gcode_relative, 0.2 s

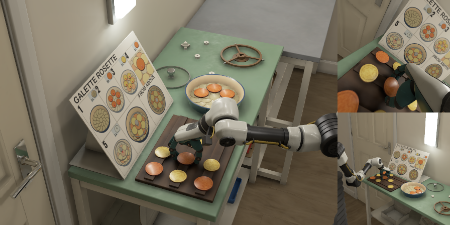R 565 -305 28, 0 0 -100, 90 -43 0, 52, tips 15 13 125, 24 80 126, 7 80 125, -10 40 66, -21 39 59. Base. Camera 694 721 1033, -6 -78 -63, -100 7 0

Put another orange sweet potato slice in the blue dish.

G91 G1 X0.0 Y0.0 Z0.0 A0.0 B0.0 C0.0 S37.1
M100 (thumb) 0.4 3.7 -0.5
M100 (index) 0.2 -1.2 -0.4
M100 (ring) 0.0 0.0 -1.2
M100 (little) -0.3 1.0 -0.1
